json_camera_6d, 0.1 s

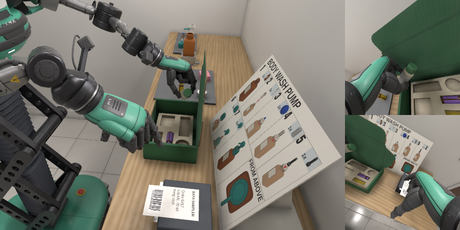R -84 52 513, -2 65 76, 99 9 -5, 72, tips 15 -12 123, 15 105 124, 6 44 75, -10 40 66, -21 39 60. L 40 -74 796, 24 83 51, -95 30 -4, 15, tips 15 -27 124, 15 -68 125, 7 -45 63, -10 -42 56, -22 -42 51. Base. Camera 535, 4 -81 -59
{"right": {"position": [-0.084, 0.052, 0.513], "rotation": [0.107, -0.755, 0.647, 0.994, 0.095, -0.054], "gripper": 0.072, "thumb": [0.015, -0.012, 0.123], "index": [0.015, 0.105, 0.124], "middle": [0.006, 0.044, 0.075], "ring": [-0.010, 0.040, 0.066], "little": [-0.021, 0.039, 0.060]}, "left": {"position": [0.040, -0.074, 0.796], "rotation": [0.187, 0.478, -0.858, -0.953, 0.301, -0.039], "gripper": 0.015, "thumb": [0.015, -0.027, 0.124], "index": [0.015, -0.068, 0.125], "middle": [0.007, -0.045, 0.063], "ring": [-0.010, -0.042, 0.056], "little": [-0.022, -0.042, 0.051]}, "base": [0.000, 0.000, 0.000]}

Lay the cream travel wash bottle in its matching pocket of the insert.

{"right": {"position": [-0.084, 0.052, 0.513], "rotation": [0.107, -0.755, 0.647, 0.994, 0.094, -0.054], "gripper": 0.072, "thumb": [0.015, -0.012, 0.123], "index": [0.015, 0.106, 0.124], "middle": [0.006, 0.044, 0.075], "ring": [-0.010, 0.040, 0.066], "little": [-0.021, 0.038, 0.060]}, "left": {"position": [0.044, -0.044, 0.784], "rotation": [0.120, 0.622, -0.773, -0.970, 0.240, 0.042], "gripper": 0.001, "thumb": [0.016, -0.043, 0.120], "index": [0.017, -0.051, 0.120], "middle": [0.007, -0.045, 0.062], "ring": [-0.011, -0.042, 0.057], "little": [-0.021, -0.041, 0.052]}, "base": [0.000, 0.000, 0.000]}
